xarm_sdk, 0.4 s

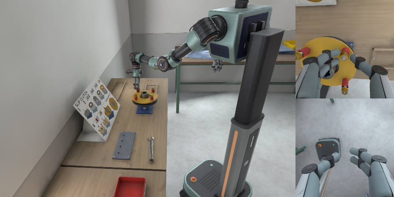R 362 -322 1040, 0 0 -100, 0 -100 0, 22, tips 0 -20 145, 12 19 146, -12 19 147. L 614 297 1000, -5 5 -100, 69 -72 -7, 22, tips 0 20 145, 12 -20 147, -12 -19 147. Base. Camera -561 1053 1699, 70 -51 -50, -60 -80 -4
right.set_servo_cartesian([362.3, -322.1, 1039.8, -179.8, 0.0, 0.2])
right.set_gripper_position(148)
right.move_thumb(0.0, -20.1, 145.1)
right.move_index(11.5, 18.7, 146.3)
right.move_middle(-11.5, 19.2, 146.9)
left.set_servo_cartesian([614.0, 297.1, 1000.0, -176.1, 0.3, 43.7])
left.set_gripper_position(151)
left.move_thumb(0.0, 20.1, 145.3)
left.move_index(11.5, -19.5, 146.7)
left.move_middle(-11.5, -19.3, 146.7)
base.move(0.0, 0.0, 0.0)

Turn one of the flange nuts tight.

right.set_servo_cartesian([362.4, -322.2, 1039.7, -179.8, 0.0, 0.2])
right.set_gripper_position(147)
right.move_thumb(0.0, -19.7, 144.7)
right.move_index(11.5, 18.0, 145.8)
right.move_middle(-11.5, 18.9, 146.6)
left.set_servo_cartesian([614.4, 296.9, 999.9, -176.0, 0.3, 44.2])
left.set_gripper_position(74)
left.move_thumb(0.0, 13.7, 145.3)
left.move_index(11.5, -12.9, 146.8)
left.move_middle(-11.5, -12.7, 146.7)
